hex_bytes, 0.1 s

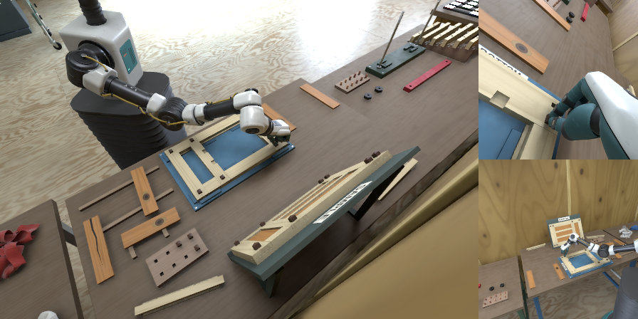R 101 687 616, 7 100 3, 83 -8 56, 0, tips 14 41 125, 18 51 126, 7 44 71, -10 41 63, -21 40 57. Base. Camera 1560, -5 79 61, 100 6 0

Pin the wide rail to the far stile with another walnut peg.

7E281571F7DD7E3804FFF7F47B68117F2847810800800800800800800800800800800800800
